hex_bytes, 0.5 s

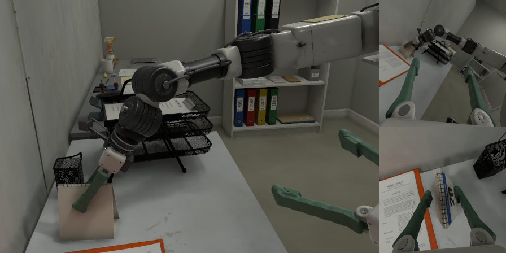R -258 462 726, -59 81 -2, -4 -1 100, 62. L 180 240 448, -47 7 88, 79 -40 46, 124. Camera 561, 0 36 93, 100 1 0

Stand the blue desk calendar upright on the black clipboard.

7FE805801800800800D4D800800800800800800000
